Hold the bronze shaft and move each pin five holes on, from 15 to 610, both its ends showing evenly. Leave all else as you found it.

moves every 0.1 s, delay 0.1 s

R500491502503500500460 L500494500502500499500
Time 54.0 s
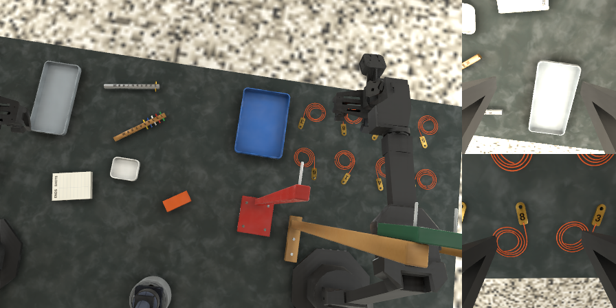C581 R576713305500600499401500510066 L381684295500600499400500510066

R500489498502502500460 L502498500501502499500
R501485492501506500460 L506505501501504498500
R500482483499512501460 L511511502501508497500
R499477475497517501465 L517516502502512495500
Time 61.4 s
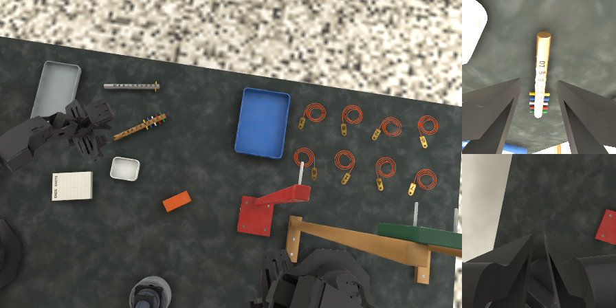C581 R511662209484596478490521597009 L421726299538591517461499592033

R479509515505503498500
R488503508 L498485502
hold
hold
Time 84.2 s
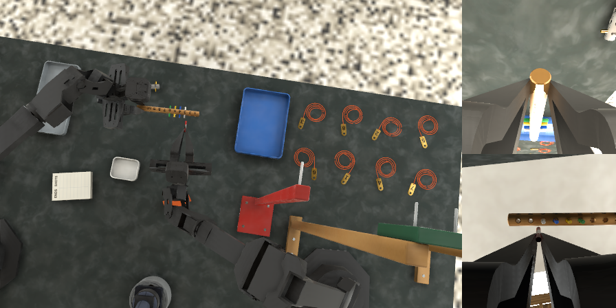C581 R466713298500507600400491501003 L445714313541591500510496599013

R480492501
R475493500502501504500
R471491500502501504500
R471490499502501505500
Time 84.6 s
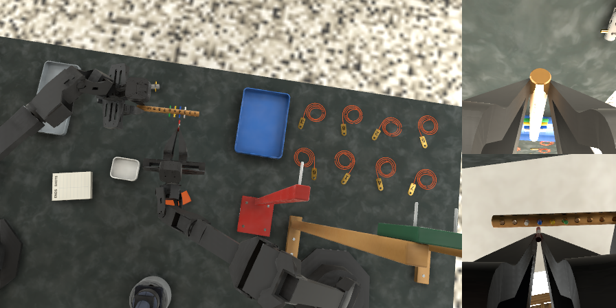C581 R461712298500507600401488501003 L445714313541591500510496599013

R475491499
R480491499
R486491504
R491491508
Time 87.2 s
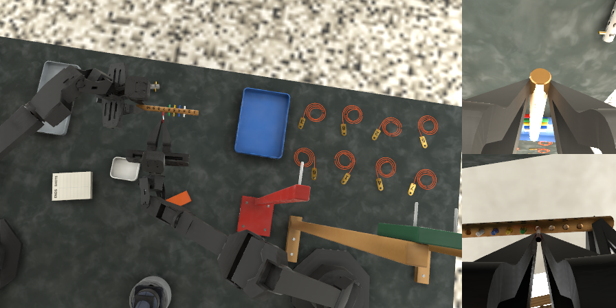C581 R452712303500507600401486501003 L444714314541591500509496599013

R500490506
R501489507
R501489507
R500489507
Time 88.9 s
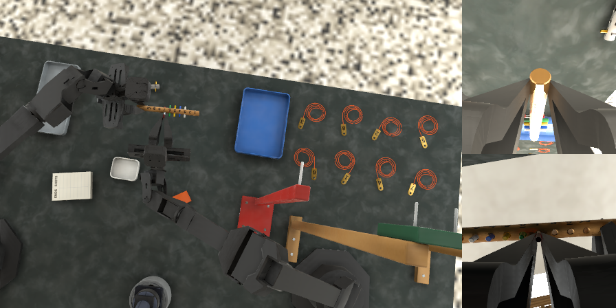C581 R452712307500507600401486501003 L445714313541591500509496599013

R498490507
hold
R498490504
hold
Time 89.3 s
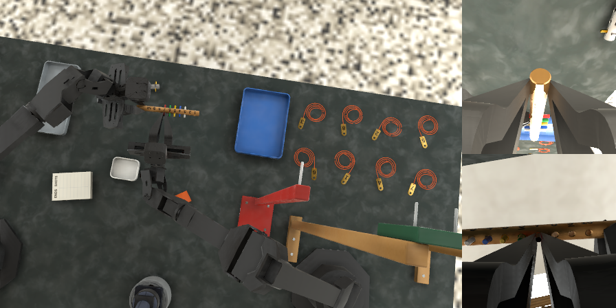C581 R453712308500507600401486501003 L445714313541591500509496599013

hold
R498490503501500501506
hold
hold
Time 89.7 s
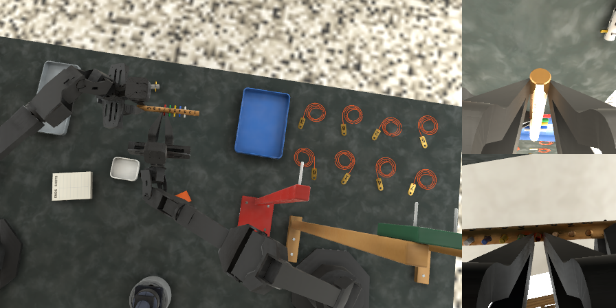C581 R452712308500507600401486501008 L445714313541591500509496599013

hold
R499485501502500503500
R501475498503500505500
R501470496503500506500
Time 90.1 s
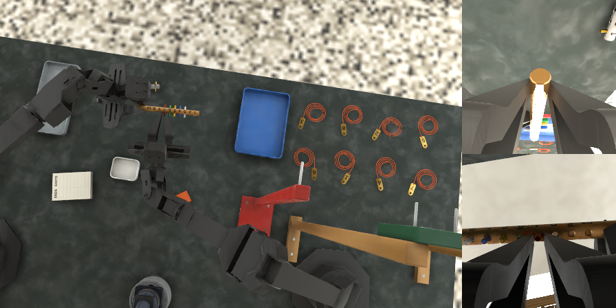C581 R452712308500507600401486501008 L445714313541591500509496599013

R501469494
R499467492
R498467490
R499470488
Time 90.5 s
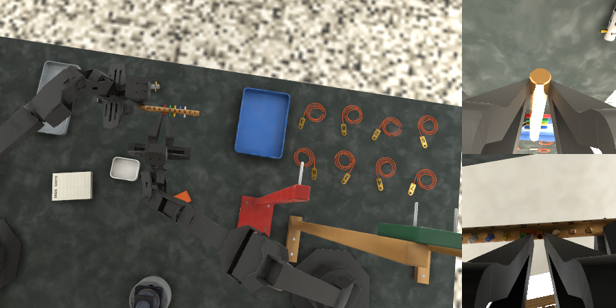C581 R453712307500507600401485501008 L445714313541591500509496599013

R499472486
R504473487
R512474490
R522475494
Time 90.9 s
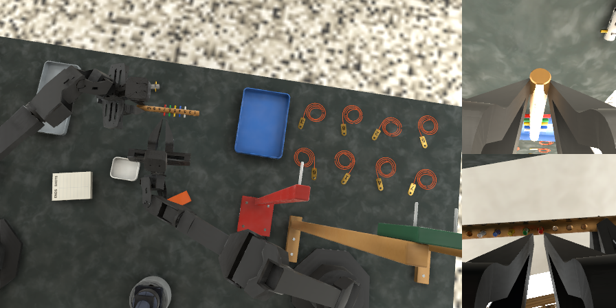C581 R453712303500507600401485501008 L445714313541591500509496599013

R528476496502499504500
R530476500
R527476503
R518480506502499503500
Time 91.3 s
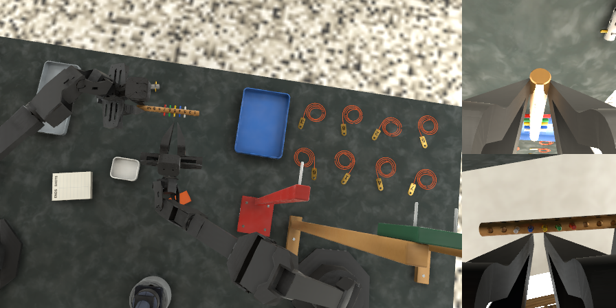C581 R461713302500508600401485501008 L445714313541591500509496599013

R509489508502499502500
R503492509501499501500
R500492508
R499492506
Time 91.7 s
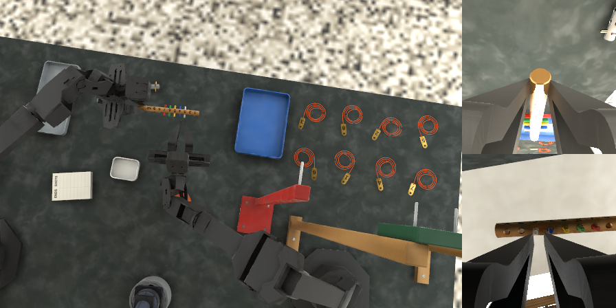C581 R464714303500508600401485501008 L445714313541591500509496599013

hold
hold
hold
R498492505
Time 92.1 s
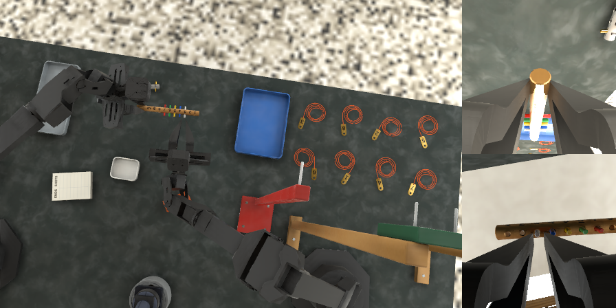C581 R465714304499508600401485501008 L445714313541591500509496599013

R499492508
R499493510
R499493510
R498493509
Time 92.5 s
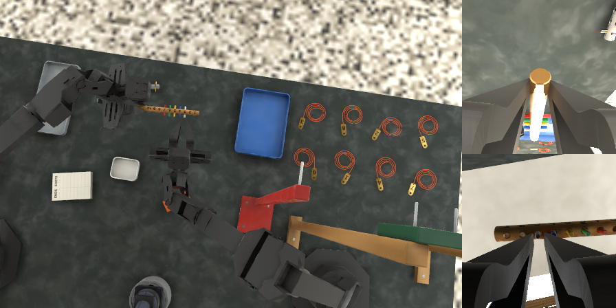C581 R465714306499508600401485501008 L445714313541591500509496599013

R498493508
hold
R498492505502500501497
hold
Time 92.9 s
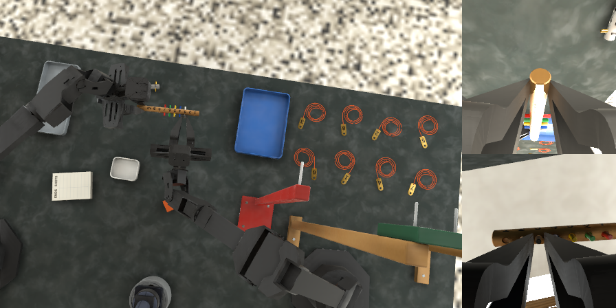C581 R465714307499508600401485501008 L445714313541591500509496599013

hold
hold
hold
hold
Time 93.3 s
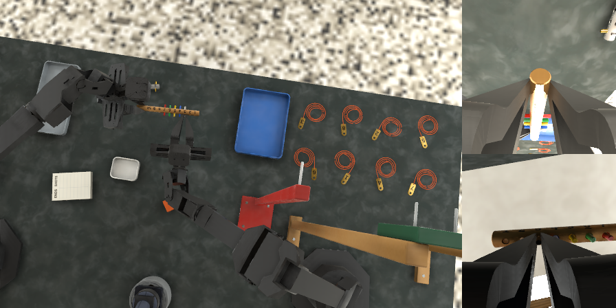C581 R465714307500508600401485501003 L445714313541591500509496599013

R498481501502500503496
R499473499503500505500
R499471497
R498471495503500506509
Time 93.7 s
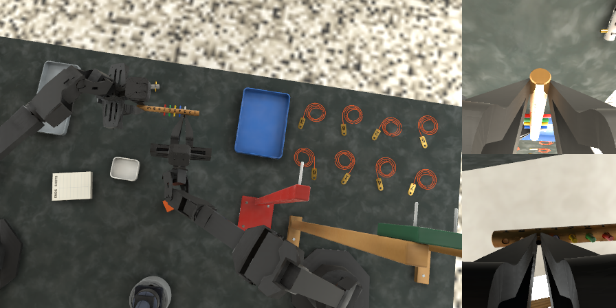C581 R465714307500508600401485501003 L445714313541591500509496599013

R498471492
R497471489
R497471487
R496471485
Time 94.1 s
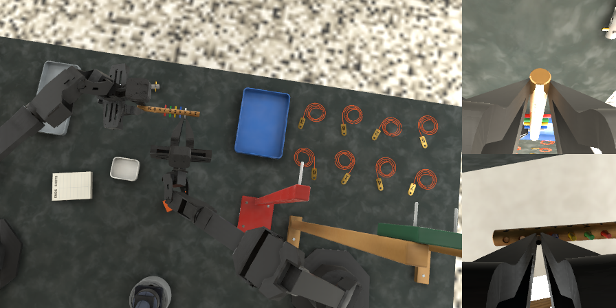C581 R465714306500508600401485501004 L445714313541591500510496599013

R495472483503499505509
R494473483
R494473483503499504500
R494471484
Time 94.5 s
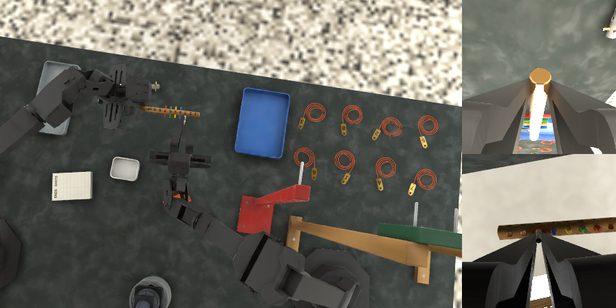C581 R465714302500508600401484502004 L445714313541591500511496599013

R492467487504499505500
R491466489
R493476493503500503500
R494487496502500501500
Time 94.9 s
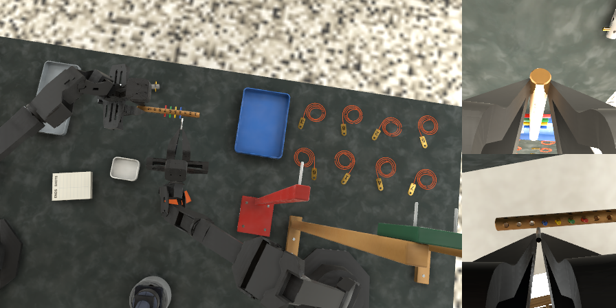C581 R463712298499508600401484501004 L445714313541591500510496599013

R495489498
hold
hold
R492491499
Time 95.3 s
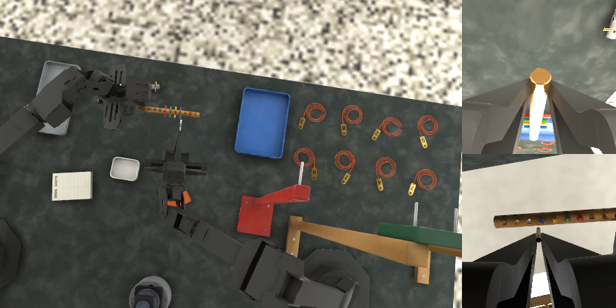C581 R463712297500508600401485501004 L445714313541591500510496599013

R487492499502501502500
R479494499
R474495499503501501500
R471495498
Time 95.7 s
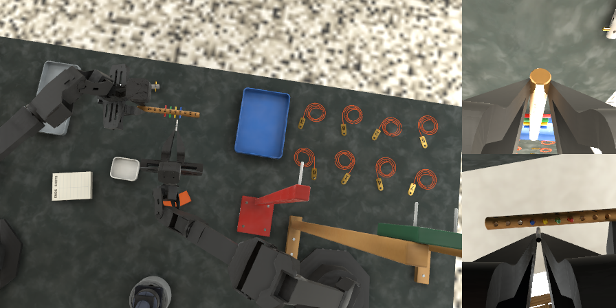C581 R459712297500507600401485501004 L445714313541591500510496599013

R470495498503501501500
R474494498
R480493499
R486492503
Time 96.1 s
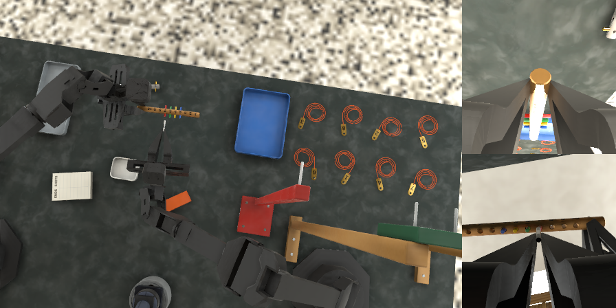C581 R451713297501506600401485502004 L445714313541591500510496599013

R491491507
R494489509
R496489509
R497489508
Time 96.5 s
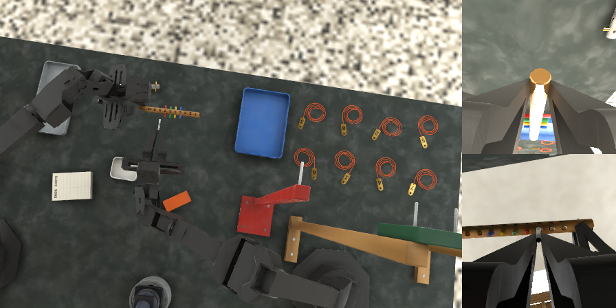C581 R449713298501505600401485502004 L445714313541591500510496599013

R497489506
R498490505
R498490504
hold
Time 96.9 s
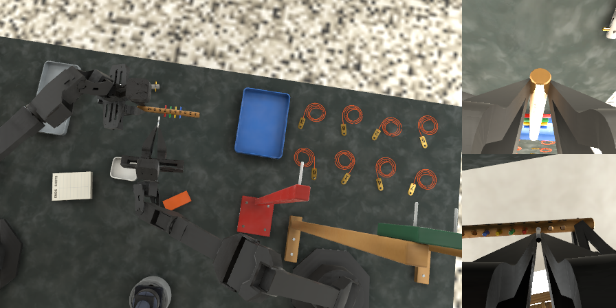C581 R449712300501505600401485502004 L445714313541591500510496599013

hold
hold
R499490506
R499490509
R500489510
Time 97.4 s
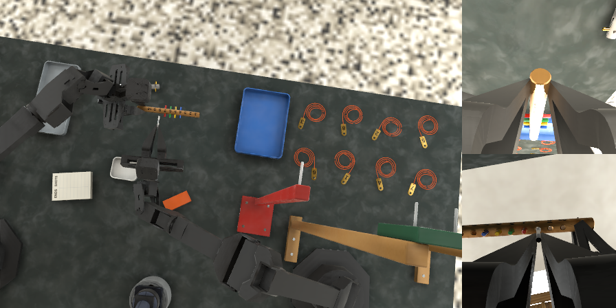C581 R449712300501505600401485502004 L445714313541591500510496599013

hold
R499489507
R499488506
R499488506
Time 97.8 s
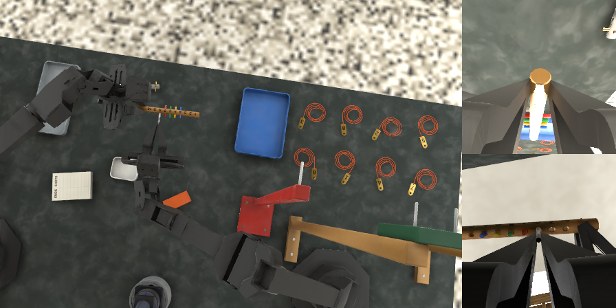C581 R449712302502506600401485502004 L445714313541591500510496599013

R500489507
hold
hold
R500489506
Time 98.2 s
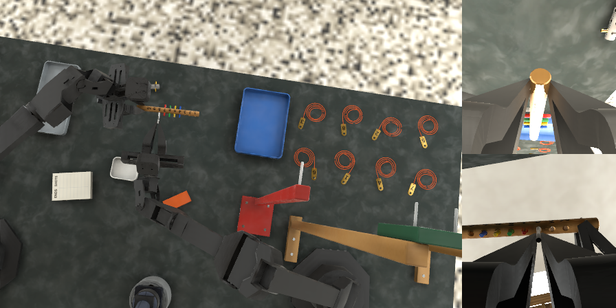C581 R449712302501506600401485502004 L445714313541591500510496599013

hold
R500488504
R500480499502500503500
R500471493503500505500
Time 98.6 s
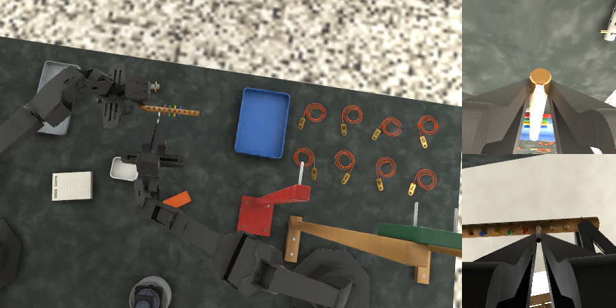C581 R449712302501506600401485502004 L445714313541591500510496599013

R500470490
R500468488503500506500
R500465489
R502464490
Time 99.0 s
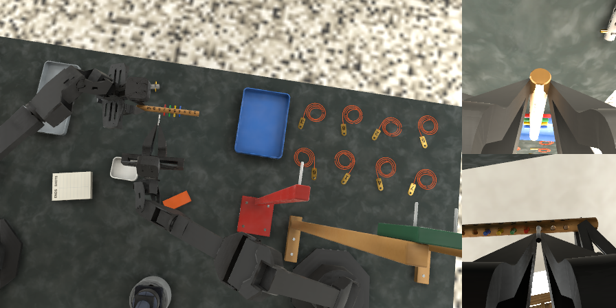C581 R449712300501506600401485502004 L445714313541591500510496599013

R502465492
R502466493
R502468495
hold
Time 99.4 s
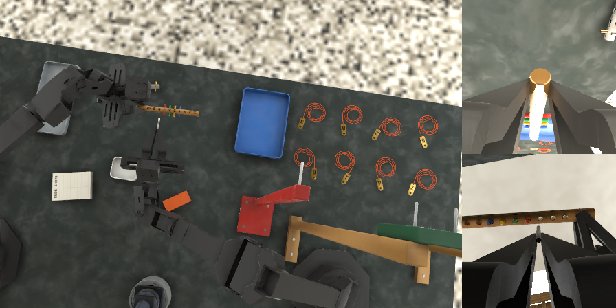C581 R449710298501505600401485502004 L445714313541591500510496599013

hold
hold
R500484498503500503500
R500495498503500501500
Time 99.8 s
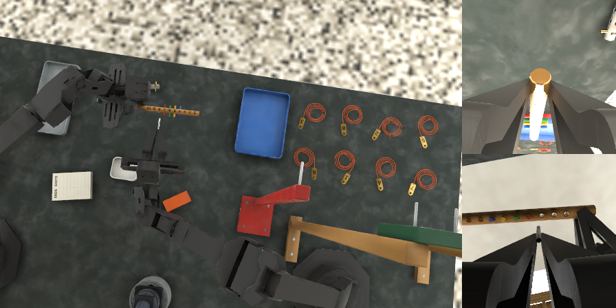C581 R450710298501505600401485502004 L445714313541591500510496599013

R499498498504500500500
R498500498504499500500
R498501498504499500500
R498498498504499500500
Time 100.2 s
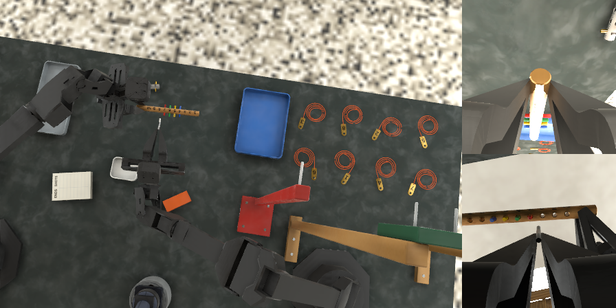C581 R450710298501503600401484502004 L445714313541591500510496599013

R497495498
R495492499503500501500
R496491503
R496490508
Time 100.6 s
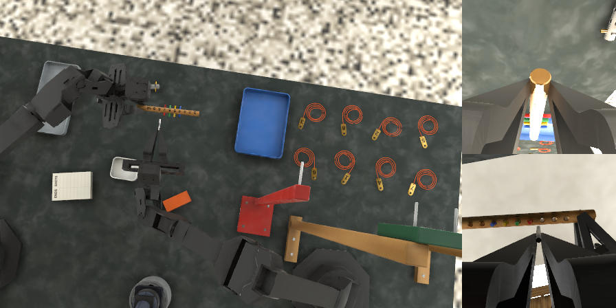C581 R450712297501501600401485501004 L445714313541591500510496599013

R497490510
R498491511
R498492509
R498491507
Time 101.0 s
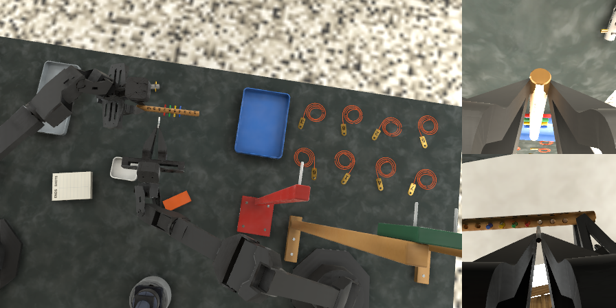C581 R449712299501501600401485501004 L445714313541591500510496599013

hold
R498490505
hold
R498490504
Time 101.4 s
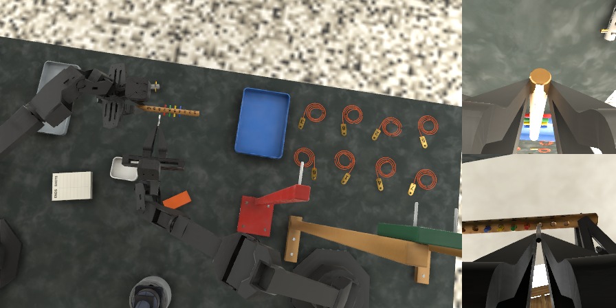C581 R449712300501501600401485501004 L445714313541591500510496599013

hold
hold
R498490504
R497490505
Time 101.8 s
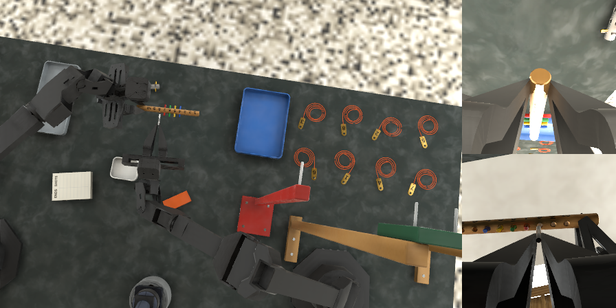C581 R449712301501501600401485501004 L445714313541591500510496599013

R497490506
R497490506
R497490506
R497490506
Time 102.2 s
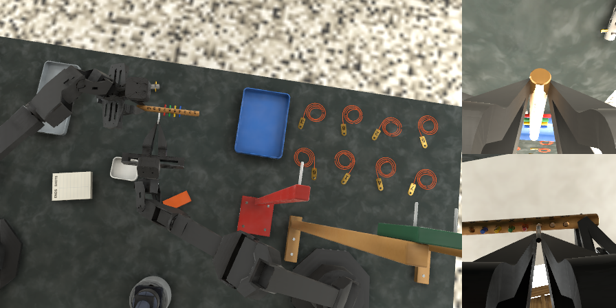C581 R449712302501501600401485501004 L445714313541591500510496599013

R497490506
R498490507
hold
hold
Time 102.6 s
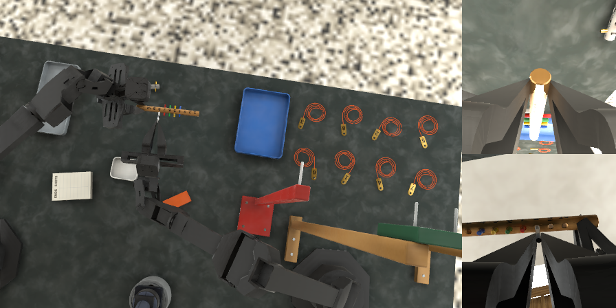C581 R448712302501501600401485501004 L445714313541591500510496599013

hold
hold
R498490503
R498490504
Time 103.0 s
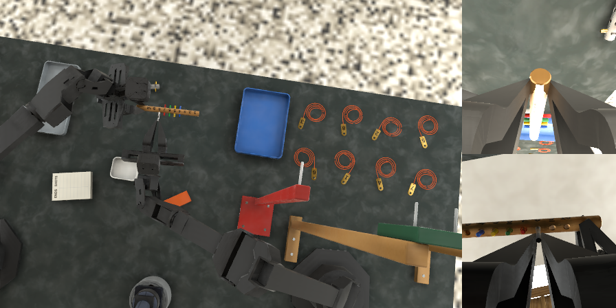C581 R449712303501501600401485501004 L445714313541591500510496599013

R499490506
R499490507
R499491509
R499491510
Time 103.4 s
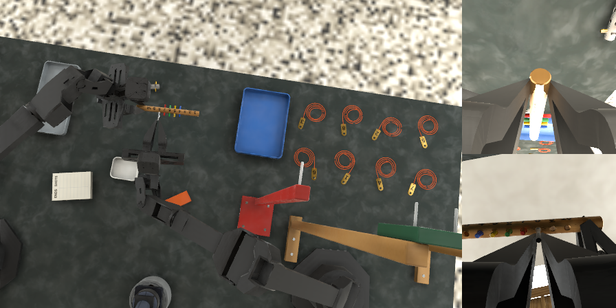C581 R449712304501501600401485501004 L445714313541591500510496599013

R499491510
R499490510
R498490509
hold
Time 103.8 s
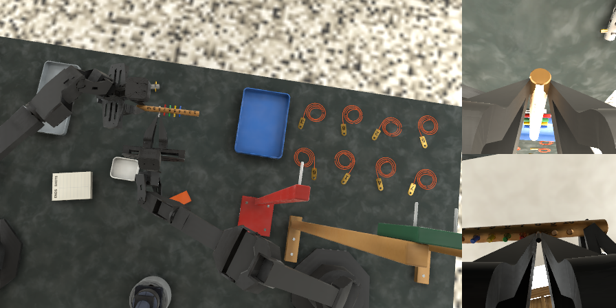C581 R449712306501501600401485501004 L445714313541591500510496599013

R498490505
hold
hold
hold
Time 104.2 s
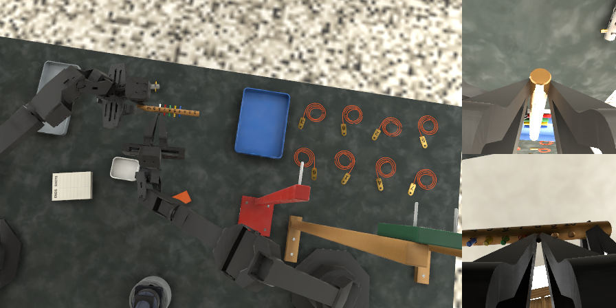C581 R449712308501501600401485501004 L445714313541591500510496599013

R498490502501499501510
R498490502501499501505
R498484501502500502500
R500473498503500504500
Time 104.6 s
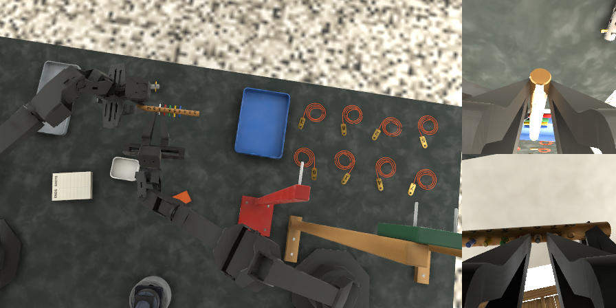C581 R449712308501501600401485501008 L445714313541591500510496599013

R500468495503501506500
R500467493
R500467492
R499468493
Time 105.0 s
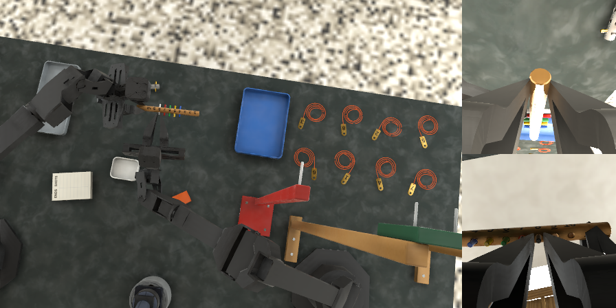C581 R449712307501501600401485502007 L445714313541591500510496599013

R499470493
R498471490501499504500
R503472490500499504500
R512472491499499505500
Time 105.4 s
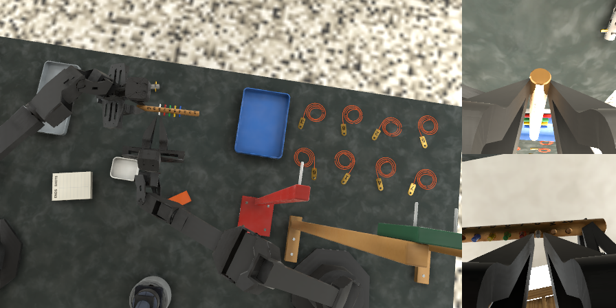C581 R449712305501501600401485502007 L445714313541591500510496599013

R521473494499499505500
R530475496498498505500
R532475500
R528475504500499504500
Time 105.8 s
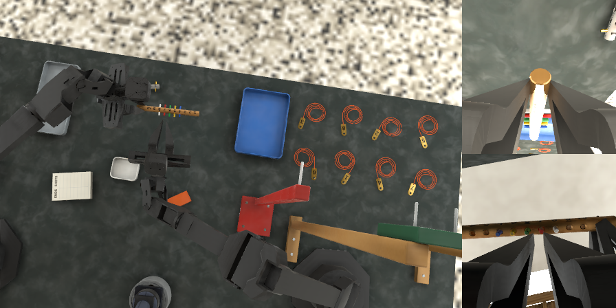C581 R454713302500505600401484501007 L445714313541591500510496599013

R519479506501500503500
R509487507501500502500
R502491507501499501500
R500490507
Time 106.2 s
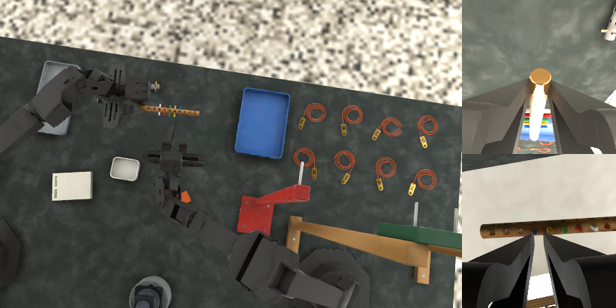C581 R461713303500508600401485502007 L445714313541591500510496599013

R499490506
R499490505
R499490504502500502500
hold
